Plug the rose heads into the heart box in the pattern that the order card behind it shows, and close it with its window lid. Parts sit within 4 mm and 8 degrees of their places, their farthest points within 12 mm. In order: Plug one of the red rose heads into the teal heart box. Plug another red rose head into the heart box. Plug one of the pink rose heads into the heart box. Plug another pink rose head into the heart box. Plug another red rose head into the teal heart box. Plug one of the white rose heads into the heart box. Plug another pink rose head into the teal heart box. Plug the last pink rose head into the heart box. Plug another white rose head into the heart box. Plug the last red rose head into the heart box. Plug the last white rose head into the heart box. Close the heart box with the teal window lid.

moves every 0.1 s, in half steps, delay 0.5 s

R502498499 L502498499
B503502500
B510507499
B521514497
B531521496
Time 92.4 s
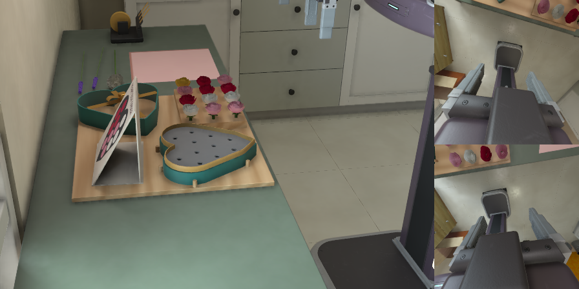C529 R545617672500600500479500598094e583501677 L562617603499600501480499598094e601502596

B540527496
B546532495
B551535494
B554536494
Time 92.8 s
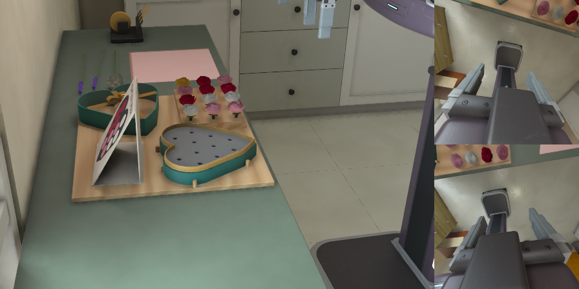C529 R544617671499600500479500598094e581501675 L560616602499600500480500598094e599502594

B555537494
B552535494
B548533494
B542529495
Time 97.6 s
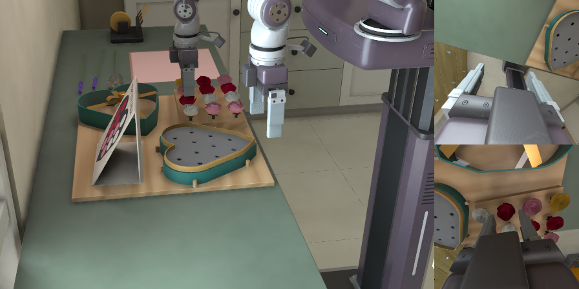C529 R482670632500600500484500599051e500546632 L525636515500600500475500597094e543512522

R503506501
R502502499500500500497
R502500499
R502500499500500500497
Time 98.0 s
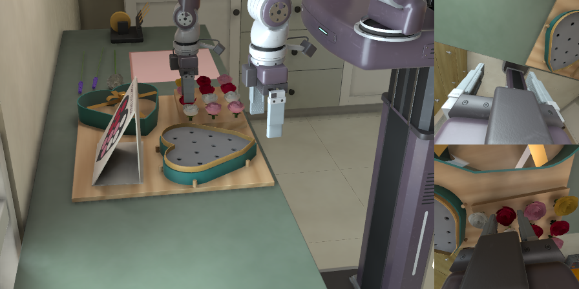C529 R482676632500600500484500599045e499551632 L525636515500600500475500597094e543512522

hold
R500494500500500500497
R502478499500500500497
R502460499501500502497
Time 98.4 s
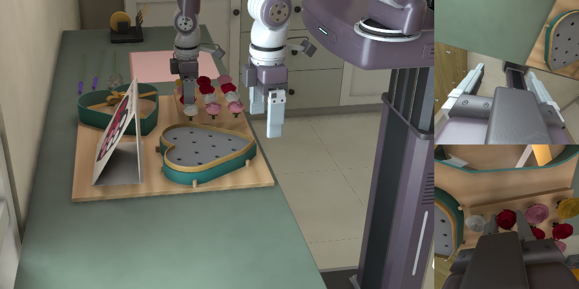C529 R482678632500600500484500599040e498553632 L525636515500600500475500597094e543512522

R503438501500500500497
R502422495498500501497
R505424470500500500497
R509436441500500500497
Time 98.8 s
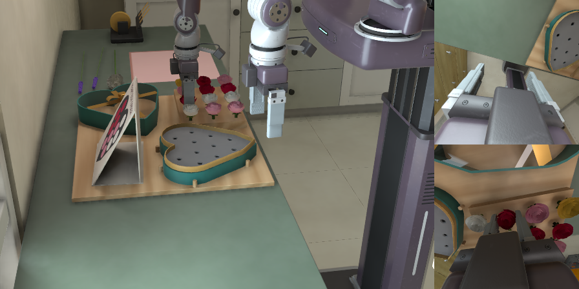C529 R482678632500600500484500599038e498553632 L525636515500600500475500597094e543512522

R514460415499500498497
R517482401499500498497
R516496395500500500497 L502498499
R516500393500500500497
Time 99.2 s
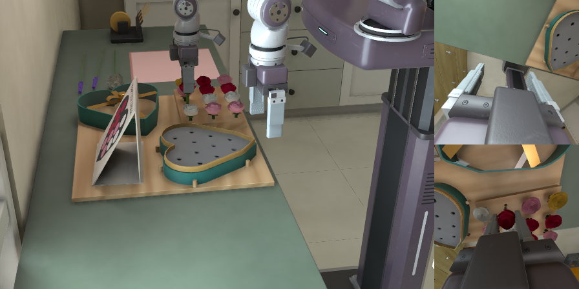C529 R482666631500600500484500599036e501542632 L525636515500600500474500597094e543512522

R516500395499500498497
R518500394497500499497
R518500394498500501497
R516498393
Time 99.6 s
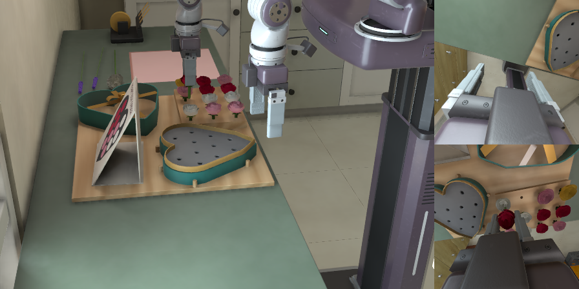C529 R484657615500600500484500599034e506534620 L525636514500600500474500597094e543512522

R516500395497500499497
R516500395
R517504396497500499497
R516508404
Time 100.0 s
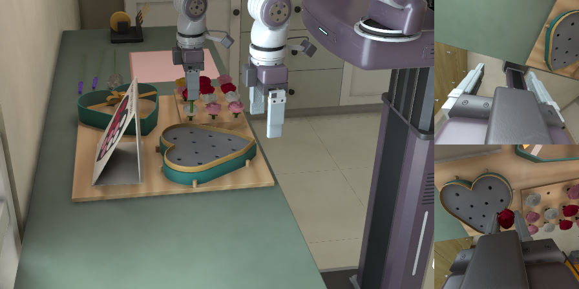C529 R487657593500600501484499599033e510535604 L525636514500600500475500597094e543512522

R514514432
R508516460498500501497
R505514481
R503508492
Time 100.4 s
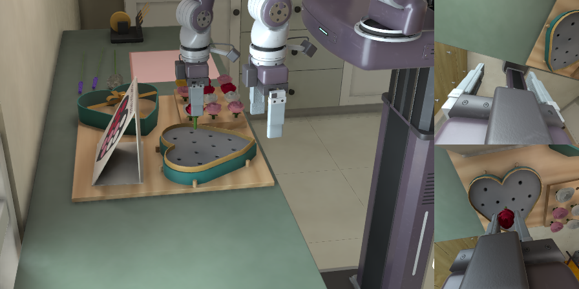C529 R490657571500600501484499599032e516539590 L525636514500600500475500597094e543512522

R501506497
hold
R501500502500500500497
R503498501
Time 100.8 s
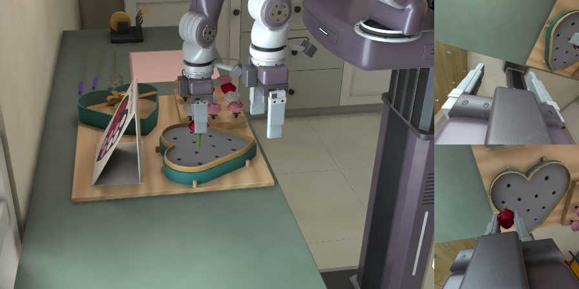C529 R492660555500600501484499599032e519545582 L525636514500600500475500597094e543512522

hold
hold
R501498504
hold
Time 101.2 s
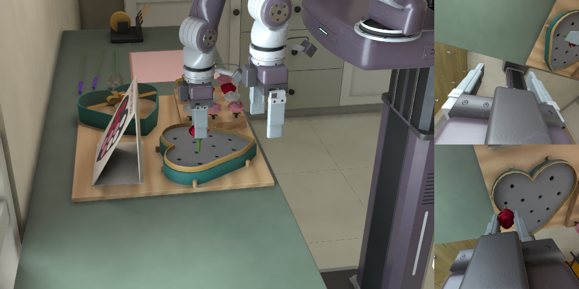C529 R492662554500600500484500599032e519546581 L525636514500600500475500597094e543512522

R501498504
R501498504
hold
R501498504
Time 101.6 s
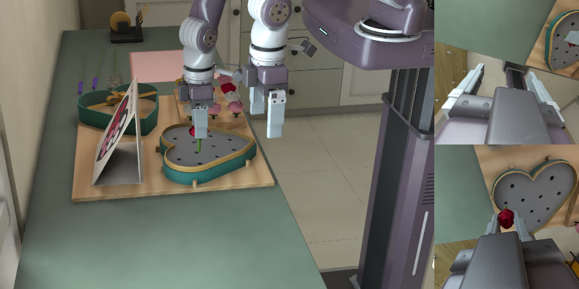C529 R492662554500600500484500599032e520547581 L525636514500600500475500597094e543512522

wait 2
R503516503500500500495
R505532502
R505536502
R501528502498500501504
R501526504
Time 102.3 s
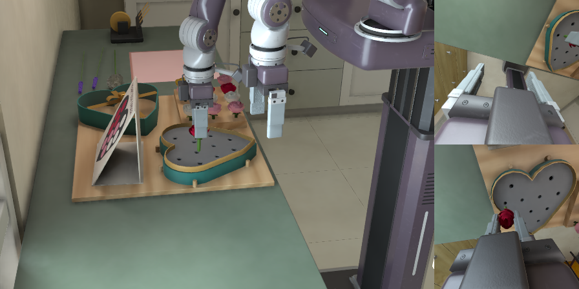C529 R492662554500600500484500599032e519546581 L525636514500600500475500597094e543512522

R501526502
R500532500
R500538500
R498534501
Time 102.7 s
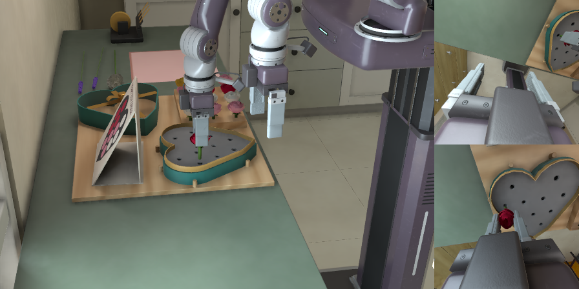C529 R492668554500600501484499599030e519551580 L525636514500600500475500597094e543512522

R499524503
R501512502
hold
hold
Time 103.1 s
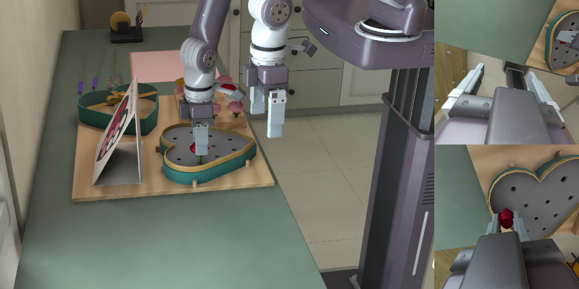C529 R492674554500600500484500599030e518556580 L525636514500600500475500597094e543512522

R501510502500500500504
hold
hold
R501514504
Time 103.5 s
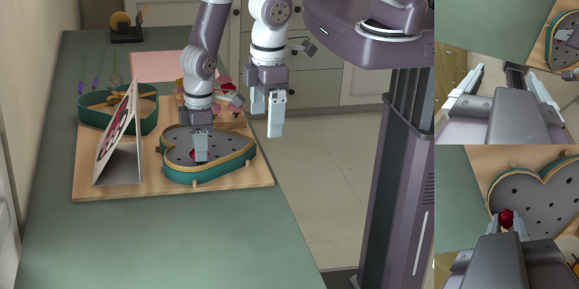C529 R492677554500600500484500599030e517560579 L525636514500600500475500597094e543512522

R501516504
hold
hold
R503510503500500500513
R503502503
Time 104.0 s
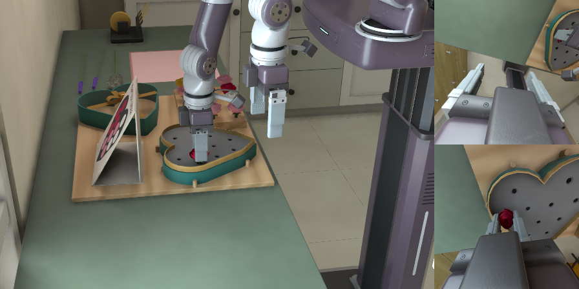C529 R492677554500600501484499599029e517560579 L525636514500600500475500597094e543512522

R503498503
R503492503
R503474503
R503454507
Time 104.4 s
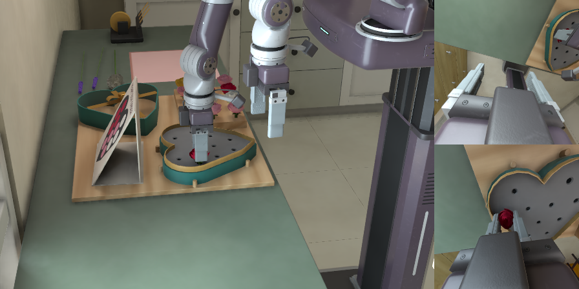C529 R492677554500600500484500599029e517560579 L525636514500600500475500597094e543512522

R501442530
R502444559
R502466587
R503488606500500500503
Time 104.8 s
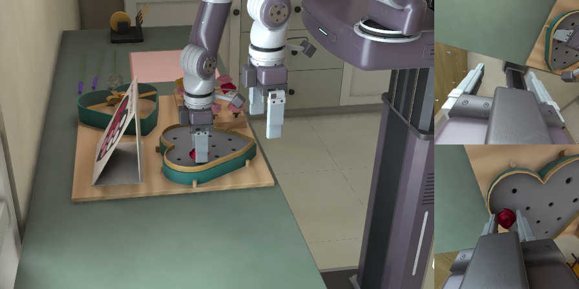C529 R492676554500600501484499599042e518559579 L524636514500600500475500597094e543512522

R504500614
R505502616
R505504616
R503502617
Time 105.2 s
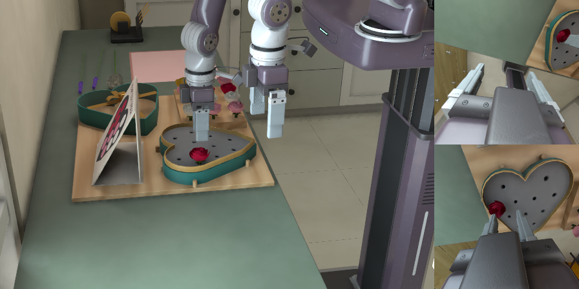C529 R492665562500600500484500599042e518548583 L525636514500600500475500597094e543512522

R503502617
R504502614502500499503
R505504616e467498584 Le500500500
R502504615
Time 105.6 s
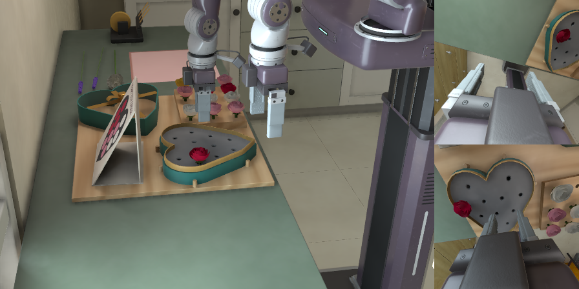C529 R493665585500600499484501599045e513542595 L525636514500600500474500597094e543512522

R502504615
R501502611
R499500612
R500502608500502500500
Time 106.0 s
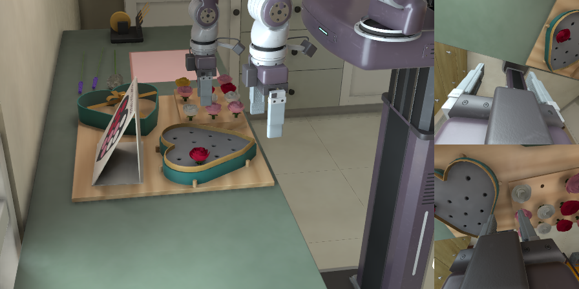C529 R494666610500600500484500599048e507540611 L525636514500600500474500597094e543512522

R499510584
R497516557
R494512528
R495504509
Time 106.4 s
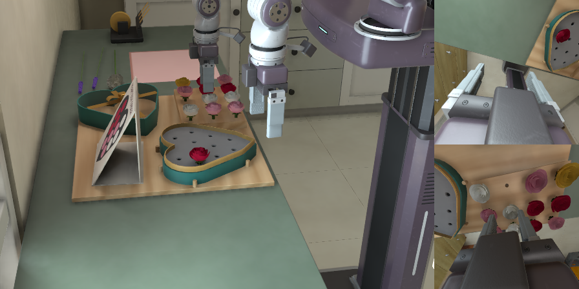C529 R495667634500600500484500599048e503540631 L525636514500600500474500597094e543512522

R498500501
hold
hold
hold
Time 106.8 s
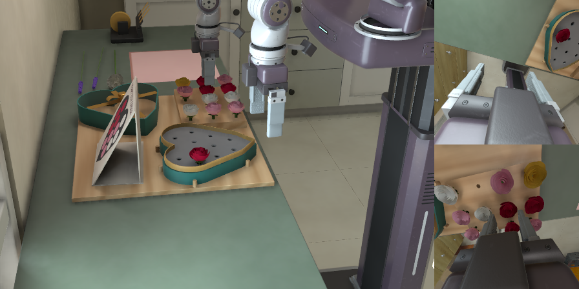C529 R495670649500600499485501599048e503543648 L525635515500600500475500597094e543512522

hold
hold
R503498497
hold
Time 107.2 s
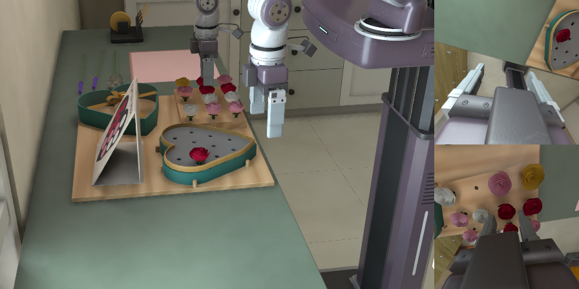C529 R495670650500600500485500599048e503544648 L525636514500600500475500597094e543512522

hold
R502500499
hold
R502500499
R501510502
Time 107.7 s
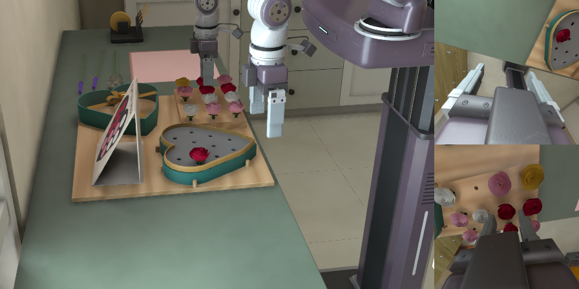C529 R495670650500600500485500599048e503544648 L525636515500600500475500597094e543512522

R501522502500500500497
R501530502
R502532499501500502497
R502524499501500502497
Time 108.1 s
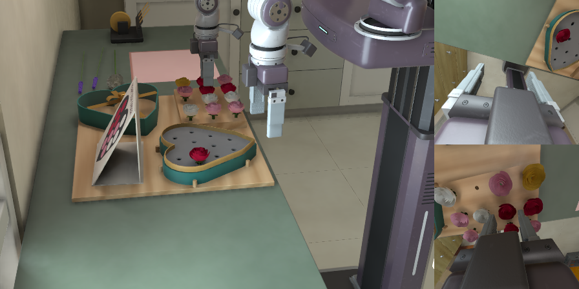C529 R495670649500600500485500599048e503544648 L525636515500600500475500597094e543512522

R502512499501500502497
R502504499500500500497
R500502500500498500497
R500502500500498500497
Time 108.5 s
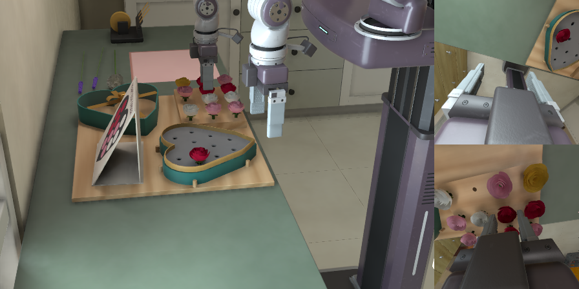C529 R495675650501600500485500599045e503548648 L525636515500600500475500597094e543512522

hold
R503500501500500500497
R503496501500500500497
R502480499500500500497
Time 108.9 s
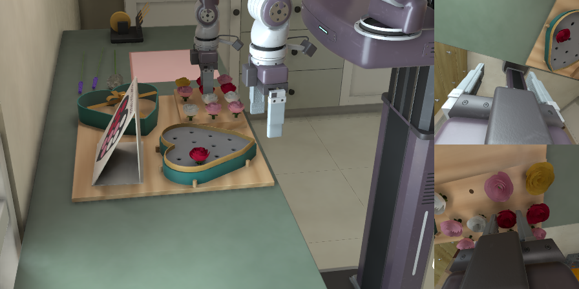C529 R495678649500600500485500599040e504552648 L525635514500600500475500597094e543512522

R500460500500500500497
R500436500501500502497
R502420495500500500497
R498422468500500500497
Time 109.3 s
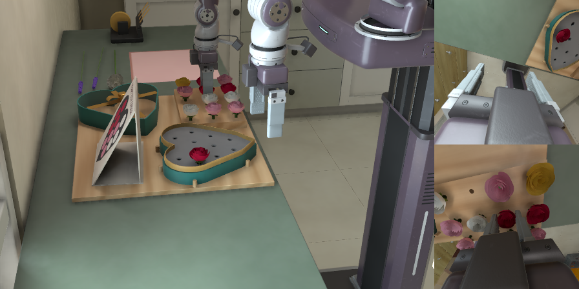C529 R495678649500600500484500599037e504552648 L525636514500600500475500597094e543512522

R493438438500500500497
R490464414500500500497
R488486399499500498497
R487498391499500498497
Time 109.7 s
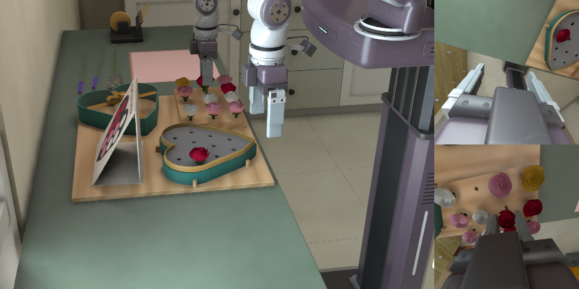C529 R494668649499600500484499599035e504544647 L525636515500600500474500597094e543512522

R489500390498500501497
R487500391498500501500
R487500391498500501497
R484498390
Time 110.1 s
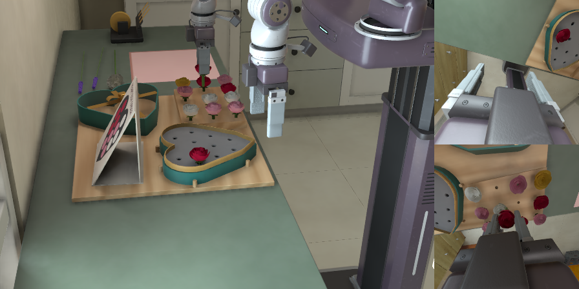C529 R492657636499600501484499599033e505532637 L525636515500600500474500597094e543512522

R484500390498500501497
R484500390
R484500390
R484500390497500499497
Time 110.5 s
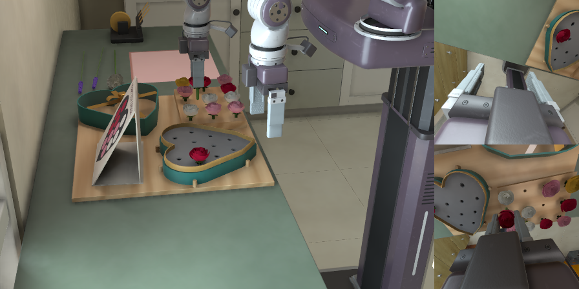C529 R488657613500600501484499599033e506533619 L525636514500600500474500597094e543512522

R485500392
R486502394
R488506399
R491512424
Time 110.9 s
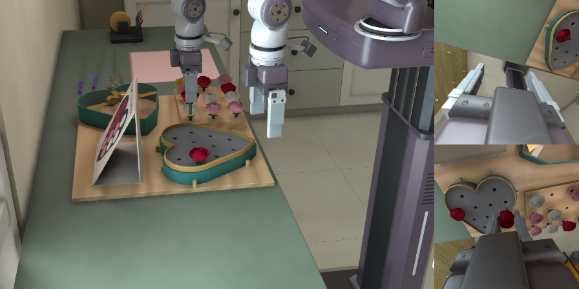C529 R485657590499600501484499599032e509535604 L525636514500600500475500597094e543512522

R495516455
R497514477
R501512491
R501506497
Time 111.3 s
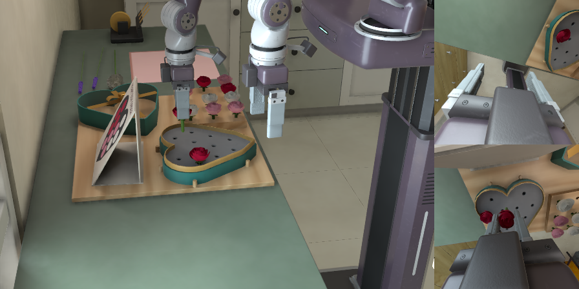C529 R481658567500600501485499599032e512541591 L525636514500600500475500597094e543512522

R502502499
hold
hold
R501498502
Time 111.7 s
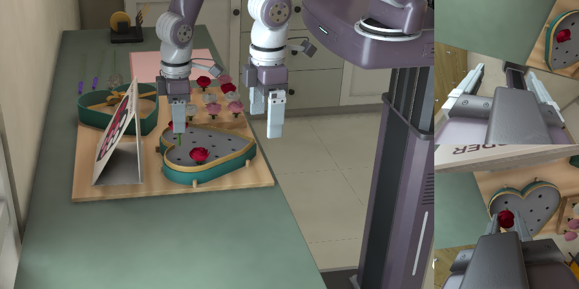C529 R480661558500600500485500599032e513548586 L525636514500600500475500597094e543512522

hold
hold
hold
R501498504
hold
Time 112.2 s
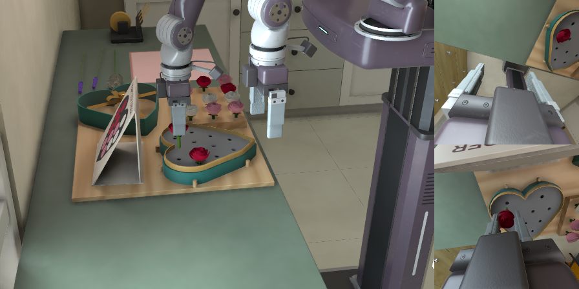C529 R480662558500600500485500599032e513550585 L525636514500600500474500597094e543512522

R501498504
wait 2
R501512504500500500495
R502528506
R502532506
R501528504500500500504
R501526502
R503526501
R503532501501500502504
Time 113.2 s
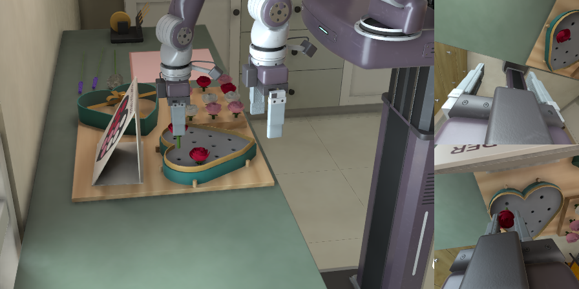C529 R479663558500600500485500599032e512550585 L525636514500600500475500597094e543512522

R503538503
R503534503
R503524503
hold
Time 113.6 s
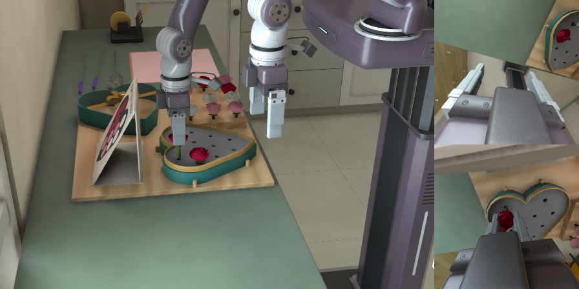C529 R479670558500600500484500599030e511556585 L525636514500600500475500597094e543512522

hold
hold
hold
R503504503499500498513
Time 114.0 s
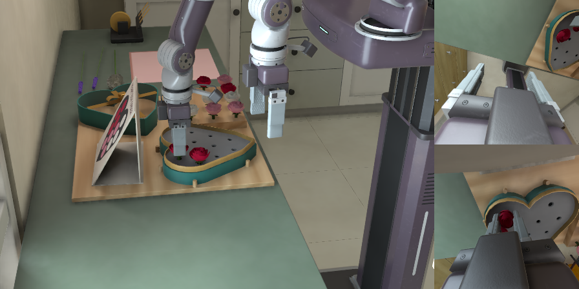C529 R479676558500600501485499599030e511562584 L525636514500600500475500597094e543512522

R503502501
R503496501
R503488501
R503474501
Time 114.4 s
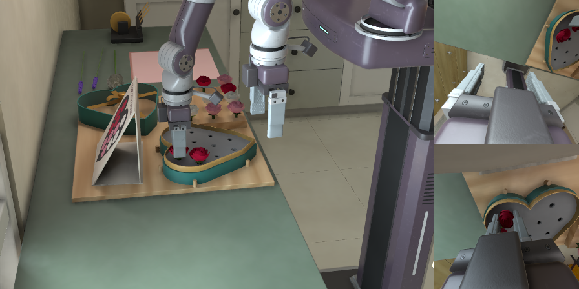C529 R479677558499600501485499599030e511563584 L525636514500600500475500597094e543512522

R502460506
R506444521
R515442544500500500503
R523460570
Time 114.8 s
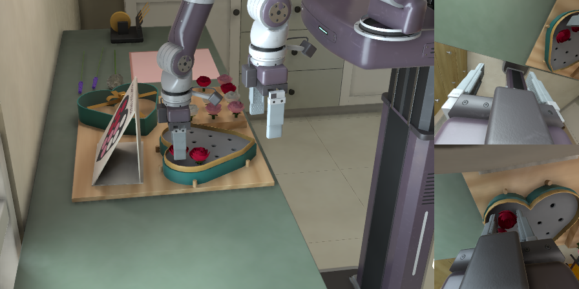C529 R480677558500600500485500599042e511563584 L524636514500600500475500597094e543512522

R530486591
R533500601
R534502603
R534502603
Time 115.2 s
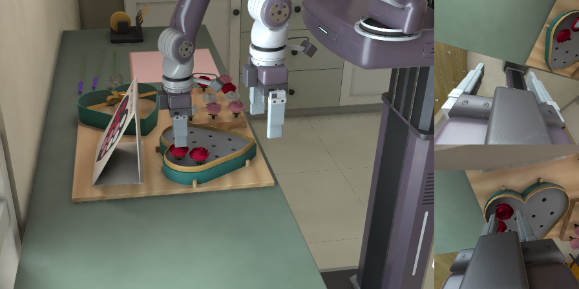C529 R480668561500600500484500599044e511555585 L525636514500600500475500597094e543512522

R533504601500500500503
R535504600
R533504601
R533504599
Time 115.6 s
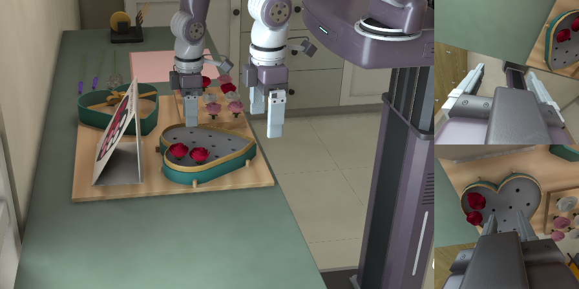C529 R487665579500600500485500599045e510545593 L525636514500600500475500597094e543512522

R533508594
R529514573
R520518544
R508514520
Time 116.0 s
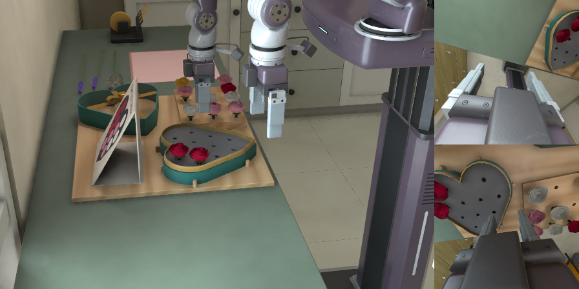C529 R494666600500600499484501599048e507541604 L525636514500600500474500597094e543512522

R502506506
Re544506508
Re544506508
Re542504509
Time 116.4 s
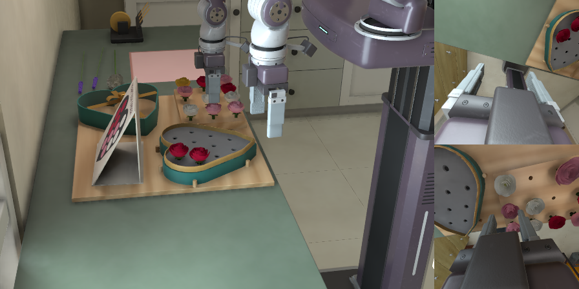C529 R499669617500600499484501599048e504541618 L525635515500600500474500597094e543512522

R501500502
R501502502
R500510500
R499522498500500500497
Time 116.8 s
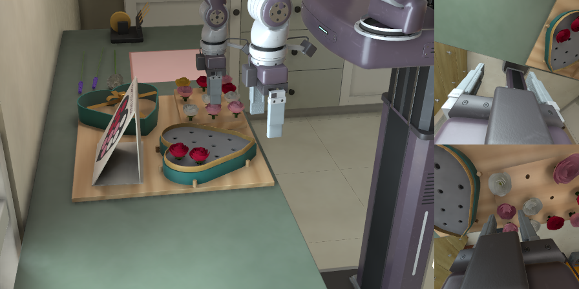C529 R500670618500600500484500599048e503543619 L525636514500600500475500597094e543512522

R499530498
R500532500501500502497
R503524501
R503512501500500500497
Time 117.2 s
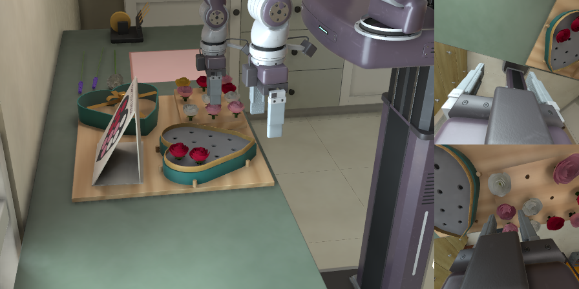C529 R500671619500600500485500599048e503544620 L525636514500600500475500597094e543512522

R503504501
R503504501500500500497
hold
R501506502500500500497
